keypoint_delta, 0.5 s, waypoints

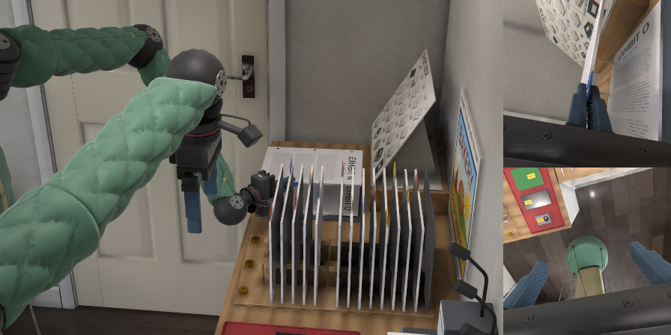R -90 593 1034, 0 100 0, -15 0 -99, 110. L 81 980 1825, 76 0 65, 0 100 0, 4. Base. Camera 1081, -1 46 89, 100 2 0

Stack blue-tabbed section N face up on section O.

R500500500 L500530506499528493500538501 B500500500
